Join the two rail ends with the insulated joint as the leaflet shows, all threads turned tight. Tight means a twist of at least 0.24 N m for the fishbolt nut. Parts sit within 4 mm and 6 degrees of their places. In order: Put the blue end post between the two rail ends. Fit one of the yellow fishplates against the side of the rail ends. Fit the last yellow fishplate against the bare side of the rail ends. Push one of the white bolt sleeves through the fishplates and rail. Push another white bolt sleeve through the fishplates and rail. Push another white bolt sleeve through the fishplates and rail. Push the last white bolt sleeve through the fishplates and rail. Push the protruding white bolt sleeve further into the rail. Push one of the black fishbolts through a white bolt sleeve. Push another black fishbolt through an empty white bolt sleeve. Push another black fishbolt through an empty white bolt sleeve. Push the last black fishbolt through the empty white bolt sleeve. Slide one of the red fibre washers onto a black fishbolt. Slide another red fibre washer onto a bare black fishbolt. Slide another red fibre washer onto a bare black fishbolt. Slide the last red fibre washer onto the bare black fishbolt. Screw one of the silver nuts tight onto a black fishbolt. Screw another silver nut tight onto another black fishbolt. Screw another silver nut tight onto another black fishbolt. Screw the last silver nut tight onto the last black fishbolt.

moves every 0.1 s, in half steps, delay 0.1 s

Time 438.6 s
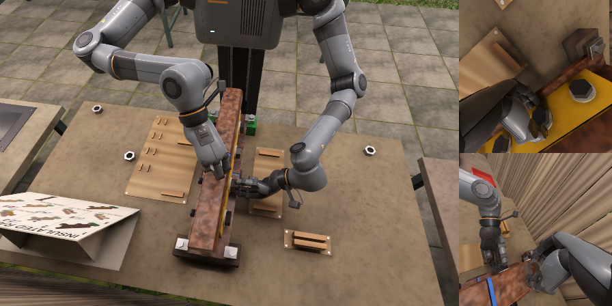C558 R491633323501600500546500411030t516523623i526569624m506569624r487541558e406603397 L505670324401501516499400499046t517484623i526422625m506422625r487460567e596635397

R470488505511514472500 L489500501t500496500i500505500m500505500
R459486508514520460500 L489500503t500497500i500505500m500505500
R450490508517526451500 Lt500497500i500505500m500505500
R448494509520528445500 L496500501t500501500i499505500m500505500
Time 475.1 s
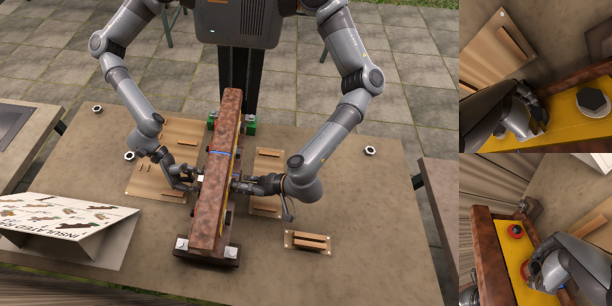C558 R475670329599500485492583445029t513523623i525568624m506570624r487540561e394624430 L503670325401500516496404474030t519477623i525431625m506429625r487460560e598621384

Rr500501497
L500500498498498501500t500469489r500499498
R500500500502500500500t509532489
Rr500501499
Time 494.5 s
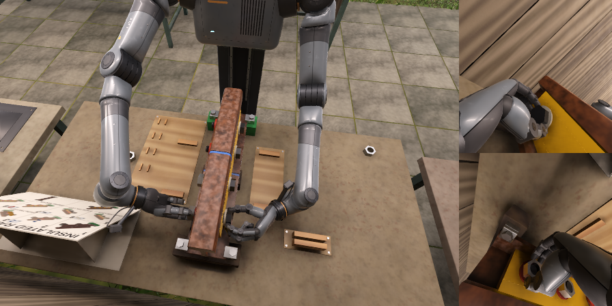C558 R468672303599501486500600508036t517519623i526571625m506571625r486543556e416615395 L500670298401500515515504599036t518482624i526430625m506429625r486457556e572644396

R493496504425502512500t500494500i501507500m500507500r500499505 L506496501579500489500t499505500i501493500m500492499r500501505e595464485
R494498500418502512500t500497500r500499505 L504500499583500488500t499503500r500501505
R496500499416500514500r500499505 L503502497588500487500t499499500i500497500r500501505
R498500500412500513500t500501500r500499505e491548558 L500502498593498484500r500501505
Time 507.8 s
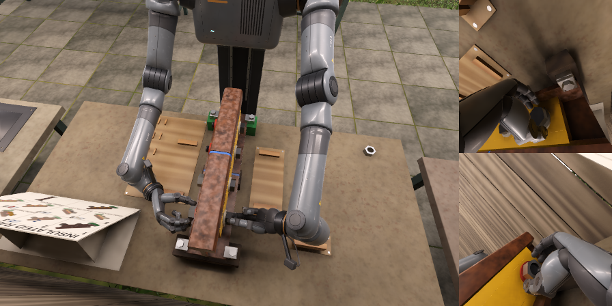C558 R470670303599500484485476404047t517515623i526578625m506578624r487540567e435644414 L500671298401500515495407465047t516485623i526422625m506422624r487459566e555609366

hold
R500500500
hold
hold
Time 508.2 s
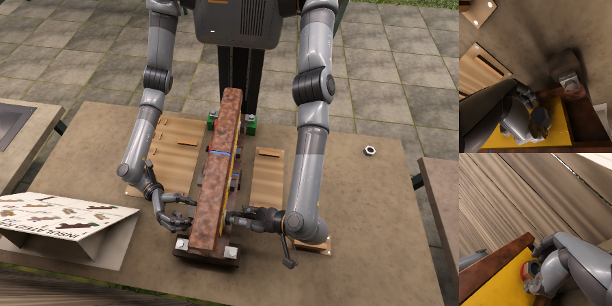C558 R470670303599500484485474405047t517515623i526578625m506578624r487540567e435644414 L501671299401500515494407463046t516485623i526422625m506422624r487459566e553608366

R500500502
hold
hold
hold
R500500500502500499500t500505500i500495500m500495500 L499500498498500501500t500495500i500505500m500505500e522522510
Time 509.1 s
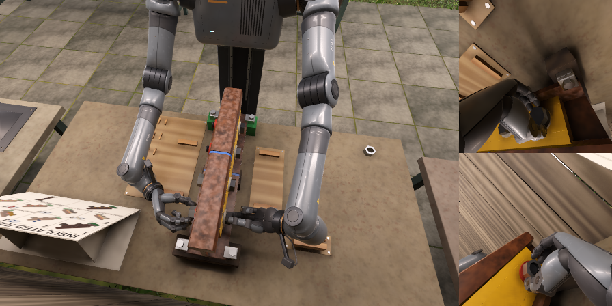C558 R470670303599500484485477404038t517519623i526573625m506573624r487540567e434645415 L500671298401501516494406466039t517482623i526427625m506427624r487459566e559615368

R500500500506500500500t500503500m500495500 L496500499494500500500i500505500m500504500
R500500500506500500500t500504499m500498499 L498500500494500500500i500505500m500504500
R500500502504500499500t501517496i499493498m500493497r500500498 L500498500494500500500i500501500m500504500
R501500502504500499500t503528492i499487496m500488495r500500497 L500498500496500501500m500504500
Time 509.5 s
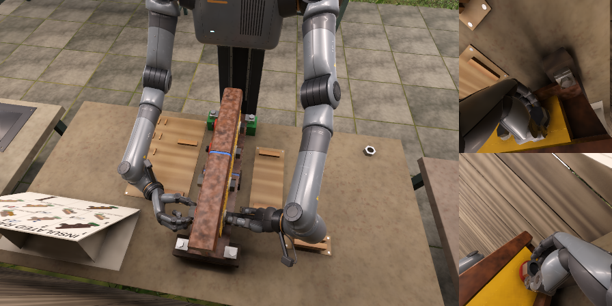C558 R470671303599500484484481403033t517520623i526570625m506570625r487540567e434645416 L499671298401501516495404471036t516484623i525432625m506432624r487459566e562618370

R500500502511500499500t503531490i499485495m500486494 L500498500489500501500t500498500i500501500m500499500
R498500500530498495500t503531490i499484495m500485494r500500497 L500500500467498506500t501486498i499508498m500505498r500500499
R500500500552498491500i499484496r500500497 L500500500444498510500t502476496i499512497m500509497r500500497
R500500500567500490500m500485495 L500498500427500510500t502474494i499513496m500512495
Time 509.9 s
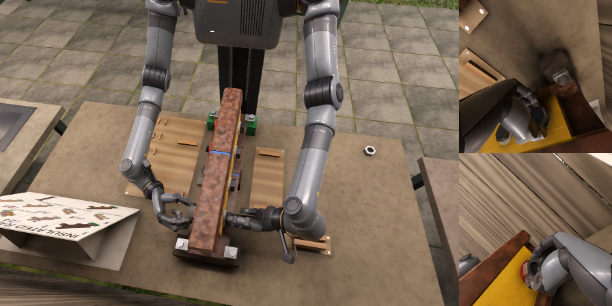C558 R470671303599500485485493401030t516523623i526569624m506569624r487540563e432646418 L499671298401501515497402483034t517483623i525433625m506433624r487459566e567623373

R500500500575500488500t505531490r500500497 L500498498418500512500t502472493i499514496m500513495r500500497
R500500498582500486500e420454490 L499500498412500515500t502470491i499516495m500514494r500500497
R501502496586500485500 L499500498409500516500t502469491m500515494
R500500498588500485500r500501497 L500498500407500516500r500500497
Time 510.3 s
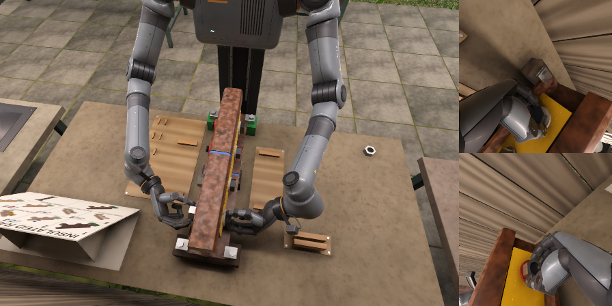C558 R470671303599501485486545412030t516523623i526569624m506569624r487540560e417640420 L499670298401500516506409540031t517481623i525433625m506433624r487459562e578636387

R500500498588500485500 L500498500405500515500r500500497
R500500498586500487500 L498500500408498514500
R499500498582500488500 L498500500412498513500r500499497
R499502498578500487500r500502499 L498502501416500514500t502471491
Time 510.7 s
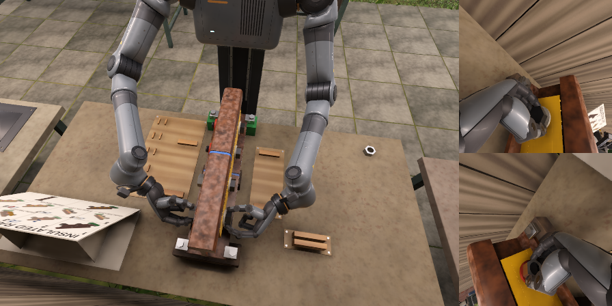C558 R470671303599500485493590456030t516523623i526569624m506569624r487541557e411629410 L499670298401500515513456589031t517480623i525433625m506433624r487459559e575645398

R500502498576500486500 L500502500418502512500t502470491e448498485
R500502498569500489500 L500502500427500510500t502472492i499515495m500514494r500499499
R501502496558500490500 L500502500436500508500t502469491i499516495m500515494
R500502498548498491500 L500502500449500508500
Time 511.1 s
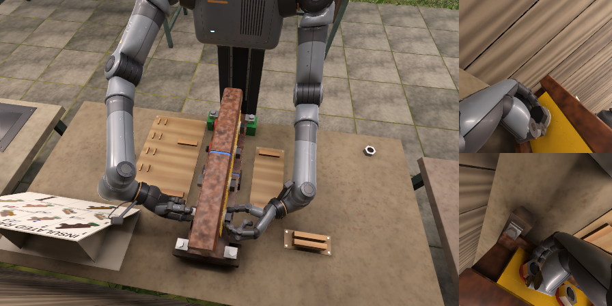C558 R470671303599501485501600509030t516522623i525569624m506569624r486543556e419621397 L499670298401500515514513598031t517481623i525433625m506434624r487458557e565646397

R500502500526498494500 L498502500470500505500
R502502500509500498500
hold
L500500500500502498500
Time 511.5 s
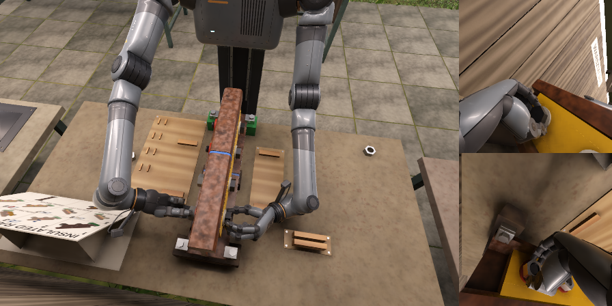C558 R470671303599501485504595530030t515522623i525569624m506569624r486543556e427614389 L499670298401499514513537592031t517480624i525433625m506434624r486457556e560641390

hold
hold
R500502500498500500500t504521495i499490498m500490497 Lt500479495i499511497m500510496
R500502500496500499500t501505499i500498499m500498499 L498502500502500499500t500495499i500503499m500502499
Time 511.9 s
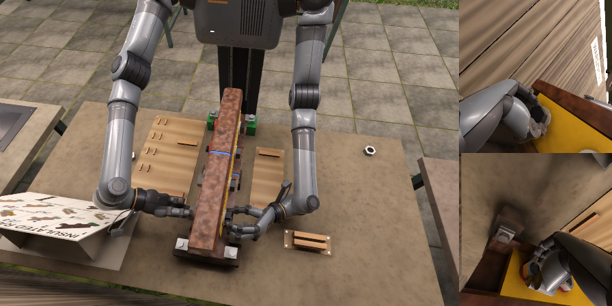C558 R470671303599501485504595530030t515522623i525569624m506569624r486543556e427615389 L499670298401500515514536592031t517480624i525433625m506434624r486457556e560641390

R500502500494500499500t500499500i500501500m500501500 L500502500504500499500t500501500i500499500m500499500
R500502498490500499500t500499500i500501500m500502500 L500502500509500498500t500501500i500498500m500499500
R496500499468500504500t500499500i500502500m500502500 L505502497524500496500t500502500i500498500m500498500
R496498501446500509500t500499500i500503500m500503500e430538565 L509500498539500493500t500502500i500498500m500498500e538518530
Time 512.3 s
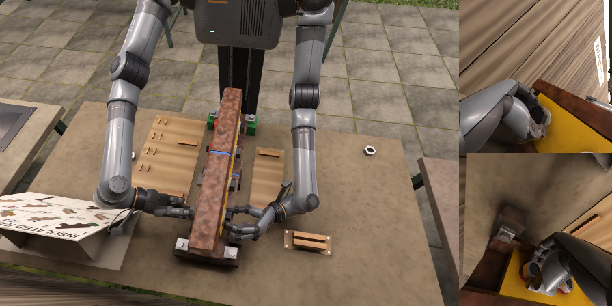C558 R469672303599500485503597526034t516519623i526570625m506570624r486543556e425616390 L499670298401500515514533593035t517483624i525431625m506432625r486457556e561643392

R492498506427500512500t500494500i501507500m500507500r500499502 L508498500552500491500t500505500i501492500m500492500r500501502e554514530
R497496505414500513500t501494500r500498506 L506498501562500491500t500505500i501490500m500491500r500501505e562506524
R499496504406500513500m500505500r500498507 L504500501568500491500t500502500i501492500r500501505
R502498500401502514500t501499500i500502500r500498507 L502500499573500490500t500498500i500498500r500501505
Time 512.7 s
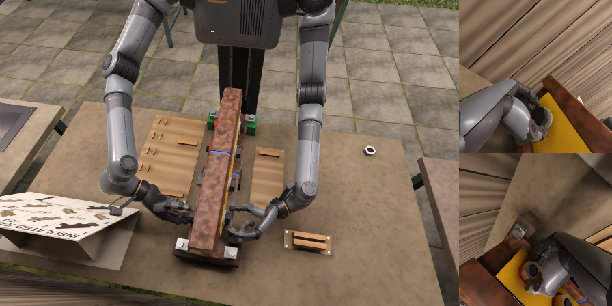C558 R468671303599501486494595468046t516514624i526577625m506577624r487542560e411628409 L500670298401500515515490598048t517487624i526422625m506424625r487459560e574645398

R500498500401502514500t500502500r500499505 L500500498573498490500r500501505
R500496500401502514500 L500498498571498489500r500501505
R500498500406502513500r500500502 L500500500568498491500
R504502501414502513500t500501500 L496498499565500490500
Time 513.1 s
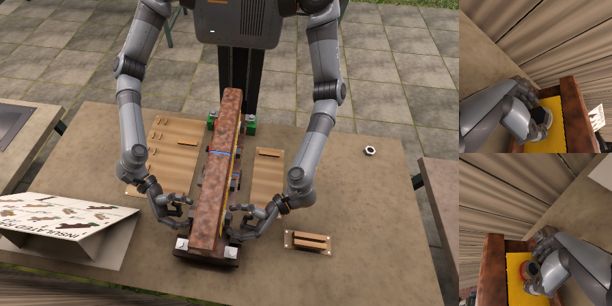C558 R469671303599501485487549414047t517515624i526578625m506578624r487540566e417640420 L501670298401500515512441580047t517485624i526422625m506422625r487460566e584638393

R506502500418502512500 L498500500560500491500
R504502499423500511500 L503500497558500492500
R506502501442500508500 L504504499543500492500
R504500501470500505500 L502502500522500495500
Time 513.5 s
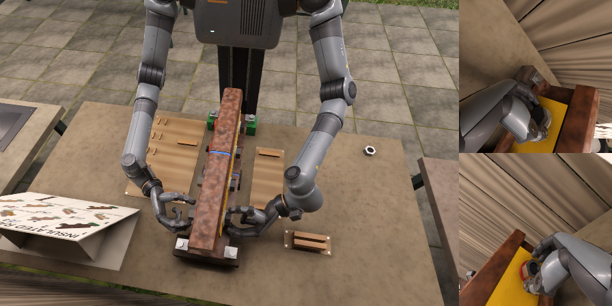C558 R470671303599501485485499401046t517515624i526578625m506578624r487540567e430645419 L501670298401500515508415552046t517485624i526422625m506424624r487460566e584633387

Lm500498501
Lm500498501
Lm500498500
hold
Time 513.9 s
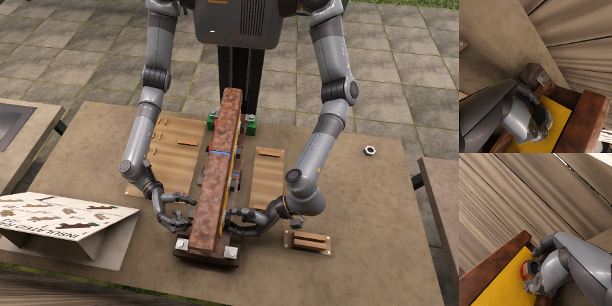C558 R470671303599500485485485402046t517515624i526578625m506578624r487540567e433645417 L501670298401501515506410543047t517485624i526422625m506421625r487460566e584632385

Rt500503500i500497500m500498500 L496500499t500497500i500503500m500503500
R500500500502500499500t500505500i500495500m500495500 L496500501498500501500t500495500i500505500m500505500
R500500500504500499500t500505500 L494500500495500503500i499506500
R500500500506500500500t500504500i500495500m500495500 L491500502t500495500i499506500m500505500
R500500500506500500500t500504500i500495500m500495500 L489500501496500501500t500496500i499506500m500505500
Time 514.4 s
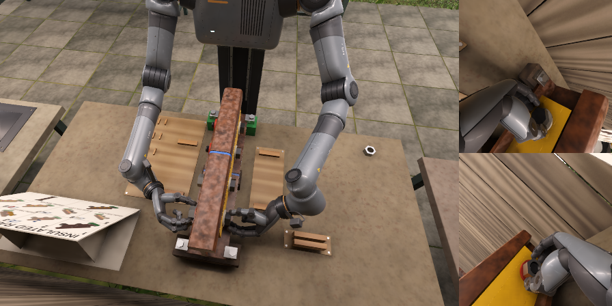C558 R470671303599500485485488402037t517520624i526573625m506574624r487540567e432645417 L501670298401500515506411545038t517481624i526427625m506426624r487460566e584632386

R500500498507500498500t500504500i500495500m500495500 L491500502496500501500t500496500i499506500m500505500
R500500500507500498500t500499500i500499500m500500501 L493500502496500501500t500501500i500501500m500505500
R502500500506500500500t501511498i500495499m500496499r500500499 L498500501496500501500m500505500
R502500500506500500500t502524493i499490497m500490496r500500497 L498500501496500501500t500493499i500505499m500502500
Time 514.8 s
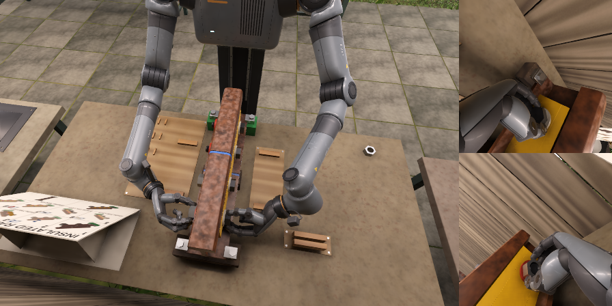C558 R470671303599500485485492401034t517521624i526570625m506571625r487540567e432646418 L499670298401500515507412547033t517480624i526431625m506431625r487460567e584633386

R500500500506500500500t503532489i499485495m500485493 L500500502496500501500t501480495i499511497m500506497r500500498
R500498500511500499500i499485496m500485494r500500497 L500498500491500502500t501478495i499512497m500506497r500500497
R500500500532500496500t504531490i499483496m500484494r500500497 L500500500474500504500t501477494i499512497m500509496
R498500500556500490500r500500497e438484515 L500500500457500506500t501475493i499513496m500510496r500500497
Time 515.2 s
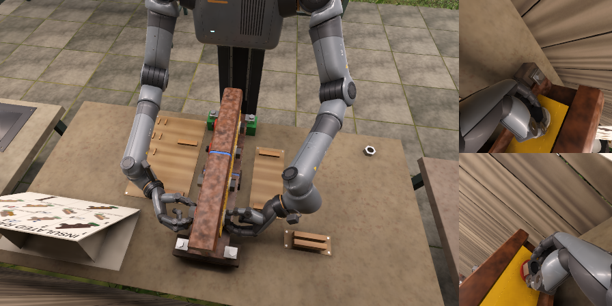C558 R471671303599500485485498401030t516524623i526570624m506571624r487540564e430646419 L499670298401500515508414551030t518478623i525432625m506432624r487460565e584633387

R500500500573500488500t504524493i499487497m500487496r500500497 L500502500446500509500t501472492i499514496m500512496r500500497
R500500498582500488500t504522494i499489497m500488496r500500497 L500502500440500509500t502468489i499516495m500514494
R500502498590500486500t504524493i499488497e430434468 L500502500435500510500r500500497
R500502498595500483500t505527492i499486496m500486495r500501497 L500502500431500511500
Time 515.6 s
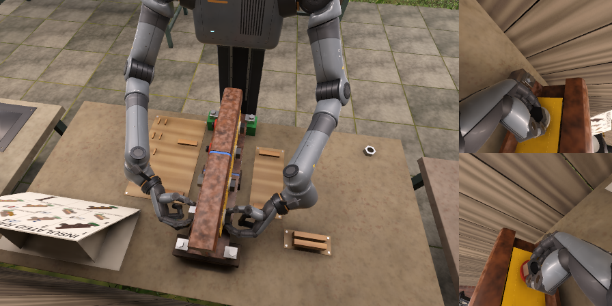C558 R470671303599501485487546412030t516523623i526569625m506571624r487540560e416639420 L499670298401500515512439578028t517478623i525434624m506433624r487460561e583639393

R500502498597500483500t505530490i499485496m500485495 L500504500429500511500r500499497
R499502496599500486500t505532489i499484495m500484494 L498504500429500511500
R499502496595500485500r500501499 L498504500429500511500
R499504496590500486500r500502499 L500506498433500510500r500499498
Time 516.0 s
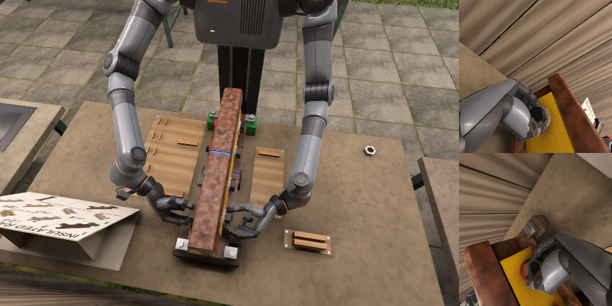C558 R470671303599501485495596471030t516523623i526569625m506570624r487541557e412624404 L499669298401500515515492599028t518477623i525433625m506433624r487459558e570646398

R499504498578498487500 L500506498444500508500
R499504498563498489500 L500506500455500507500
R499502498548500491500 L500504500463500507500
R500502498528500495500
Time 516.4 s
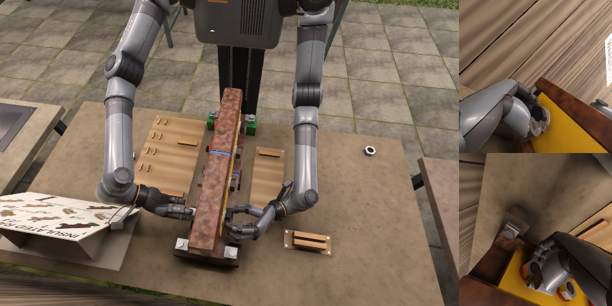C558 R470671303599501485503597523030t515523623i525568624m506570624r486543556e425615390 L499669298401500515514531594028t519477623i525433625m506433624r487458556e562642391

L499504498494500500500
R500504500 Lt499469490r500499500
hold
hold
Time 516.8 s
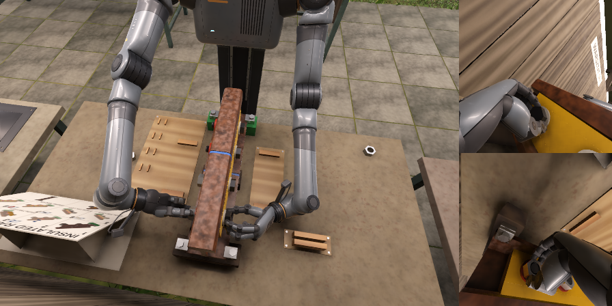C558 R470671303599501485504595531030t515523623i525568624m506570624r486543556e428613388 L499669298401500515514537592028t519477623i525433625m506433624r486458556e561641390

hold
R500504498498500500500t505522495i499490498m500490497 L499504498502500499500t499479494i499511497m500509497
R500504500496500499500t501505499i500498499m500497499 L499504498504500499500t500495499i500503499m500502499
R500504500494500499500t500499500i500501500m500501500 L500504500506500500500t500501500i500499500m500499500
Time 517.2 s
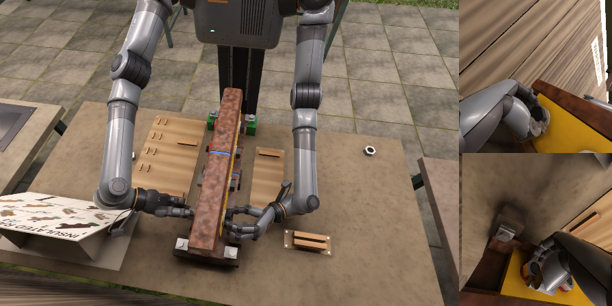C558 R470671303599501485504596529031t516522624i526569625m506570624r486543556e427614389 L499669298401500515514535593029t518478623i525433625m506432624r486457556e561641390

R499502498490500499500t499499500i500501500m500502500 L500504498511500499500t500501500i500499500m500499500
R497502497470500505500t499499500i500502500m500503500 L505504497533500494500t500502500i500498500m500498500
R494500500446500509500t500499500i500502500m500503500 L507504498558500490500t500502500i500498500m500498500e552524540
R494496507433500510500t501494499i501507500m500507500r500499502 L508500500573500488500t499505500i501494500m500493500r500501502
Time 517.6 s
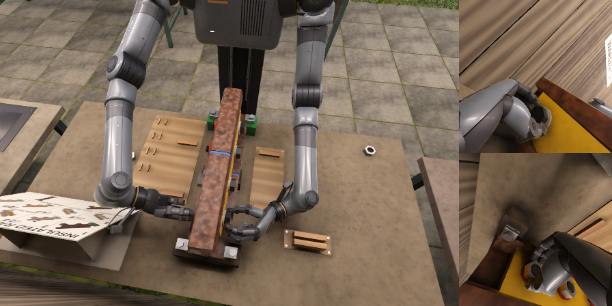C558 R469672302599501485501599514036t515519624i526570624m506572624r486543556e422617392 L499670298401500515515518597035t519481624i526429625m506430624r486457556e563644394

R495496505427500510500t501494499r500498506 L506498500580500487500t499506499i501492499m500493500r500501505
R498498501423500511500t502495499m500504500r500498507 L504498499582498488500t498504500m500494500r500501505e583470488
R500498500421502511500t501499500i500502500m500501500r500498507 L502500499583498488500t499501500i500497500r500501505
R502498500418502512500t501502501i500501500r500499505 L502500499590500488500r500501505
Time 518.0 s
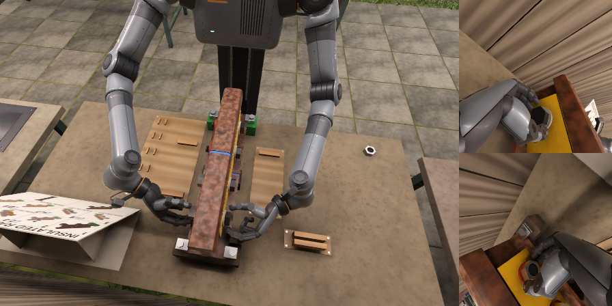C558 R468671303599501486493592461048t517513623i526577625m506578624r487541562e411626407 L500670298401501515514461591047t517486623i526421624m506423624r487458561e580642396

R502498500414502513500 L500500500596500487500r500501505
R501498502412500513500r500500502 L500500498597498485500
R500500502414500513500t500501500 L500500498595498483500
R502500499417502512500 L500502500593500484500m500498501
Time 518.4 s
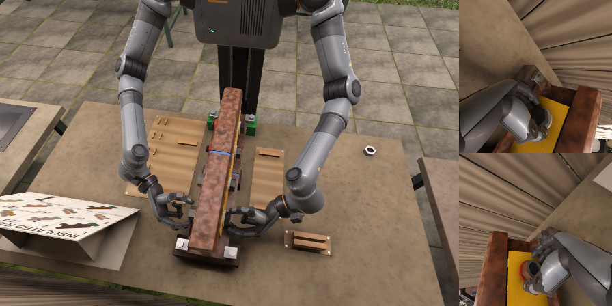C558 R469670303599501485486543411046t517515624i526577625m506578624r487540566e416640420 L501670298401500515505407537046t517485623i526422625m506423624r487459566e585628383

R504502499419502510500 L498502501590500488500
R504502501432502509500 L496500501575500490500
R504502501453500507500 L495498503551502492500
R504500501467500506500 L495498505534502496500m500499500e451462467
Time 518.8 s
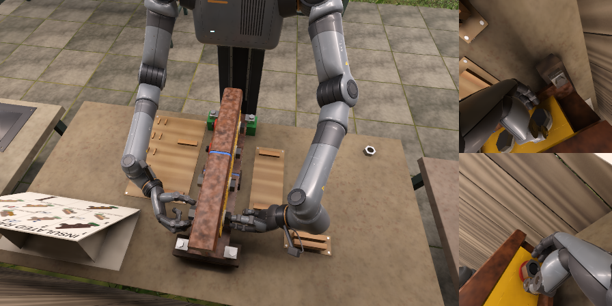C558 R470671303599500484484498401046t517516624i526578625m506578624r487540567e429646420 L501671297401501514497401488047t517485623i526422625m506422625r487459566e576621374

R504498501474500506500 L495500503528500497500
R502498500476500504500 L497498497526500496500
R502500500479500503500 L496498501521500497500
R500502500 L495498505513502499500
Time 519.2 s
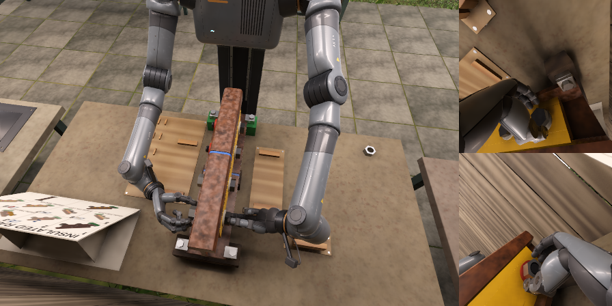C558 R471670303599500484484479404046t517516624i526578625m506578624r487540567e434645416 L501670297401500515495405468047t517485623i526422625m506421625r487459566e563612367

Lm500501500
L501500502
L502500500500500500500
hold
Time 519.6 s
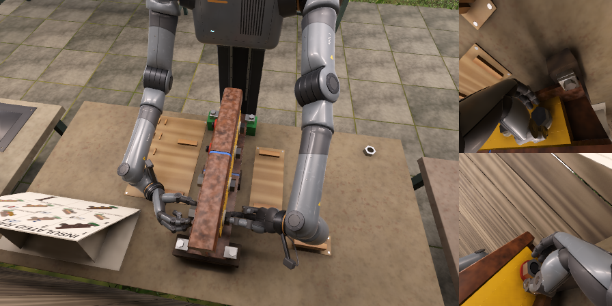C558 R471670303599500484485476404046t517516624i526578625m506578624r487540567e435644415 L501670298401500515494407465047t517485623i526422625m506422625r487459566e555608365

hold
R500500500502500500500t500504500i500496500m500496500 L496500499498500500500t499495500i500505500m500505500e520512503
R500500502504500499500t500505500i500495500m500495500 L496500499496500501500
R500500502504500499500m500495500 L496500501493500502500i500505500m500505500
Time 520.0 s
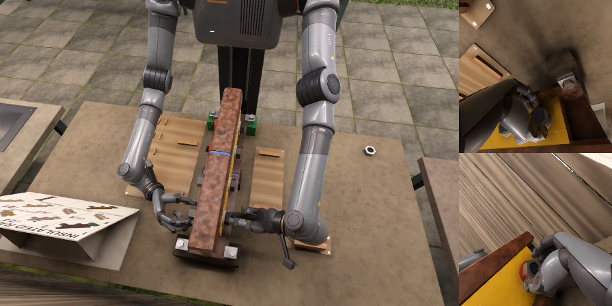C558 R471671303599500484484477404040t517518624i526575625m506575624r487540567e434645415 L500671298401501515494406466040t517482624i526425625m506426625r487459566e558610366

R500498500504500499500t500504500i500495500m500495500 L496500501493500502500t500496500i499505500m500505500
R500498500506500500500t500504500i500496500m500495500 L494500500494500500500t500496500i500505500m500505500
R500500500506500500500t500504500i500496500m500495500 L494500500494500500500t500501500i499505500m500505500
R500500502504500499500t500501500i500499500m500499500 L496500501494500500500i500501500m500505500
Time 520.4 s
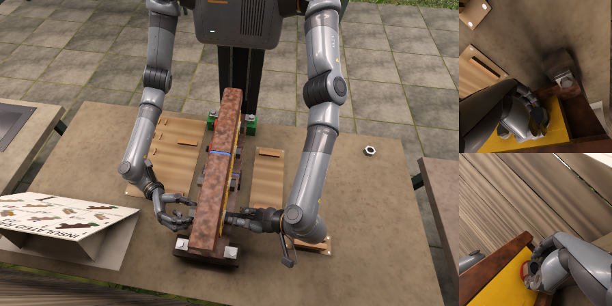C558 R471671303599500484484481403034t517521624i526571625m506571625r487540567e434645416 L499671298401500515495405470034t517480624i526429625m506430625r487459566e563613367

R500500502504500499500t501512497i500495499m500495498r500500499 L498500501494500500500t501493499i500503499m500503499
R500500502506500500500t502525493i499489497m500489496r500500497 L498498500494500500500t502479496i499508498m500507497r500500498
R500500502511500499500t503532489i499484496m500485494 L498498500489500501500t502474493i499511497m500509496r500500497
R500500500528498495500r500500497 L500500498467500506500t501477494m500510496
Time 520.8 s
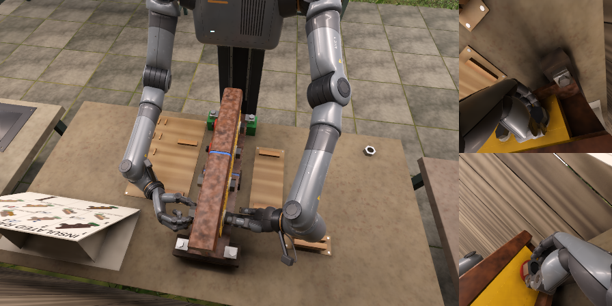C558 R471671303599501484484485402031t517523623i526570624m506571625r487540565e433646417 L499671298401501515495403475030t517478623i525431624m506432624r487459566e566615368

R500500500552498491500t504531490i499483496m500483494r500500497 L500502498444500508500t501477494i499511497m500511496r500500497
R500500500567500488500i499483495 L500500500427500510500t501474493i499513497m500513496r500500497
R500502498575500488500r500500497 L500500500418500512500t502471491i499514496m500514495e573544556
R500502498580500487500t504532489i499484495r500500497 L500500498412498515500t503468489i499515496m500515494r500500497
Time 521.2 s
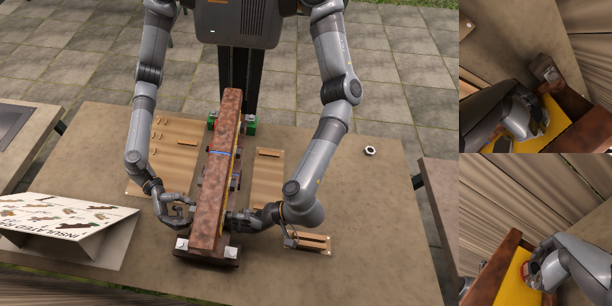C558 R471671303599500485485525404030t516523623i526569625m506570624r487540561e425645421 L499670298401501516502401517029t517478623i525433624m506432624r487459562e579622376

R501502496584500486500e435444471 L499502498407498516500
R501502496588500485500t505532489r500501497 L499500498405500515500r500499497
R499502496590500486500 L499500498405500515500
R499502496584500486500 L499502498409500516500
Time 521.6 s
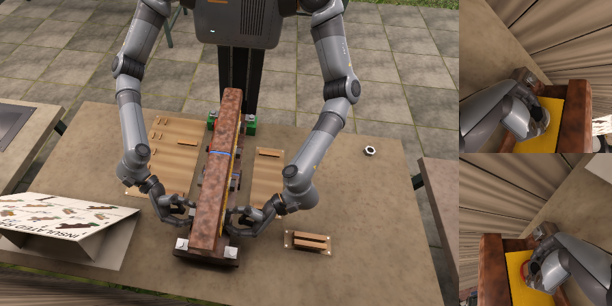C558 R470671303599501485490577437030t516523623i526569624m506570624r487541558e412634416 L499670298401501516512434574029t517477623i525433625m506432624r487459559e587633388

R499502498580500487500 L498502500414498515500t502468489r500499498
R499502498578500487500r500501499 L500504500416498514500
R499502498578500487500 L500504500417500512500
R499504498571500487500 L500506500425500512500
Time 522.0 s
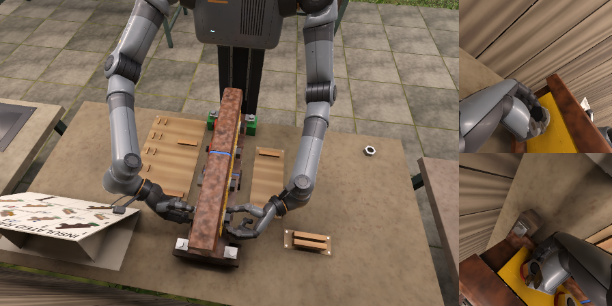C558 R470671303599501485499600497030t516523624i526569624m506570624r487542556e416623400 L499669298401501515515500599029t517477623i525432625m506432625r486458556e571645396

R499504496561500489500 L499506498435500512500
R500502498548498491500 L498504500448500509500
R500502500526498496500 L498504500472500505500
hold
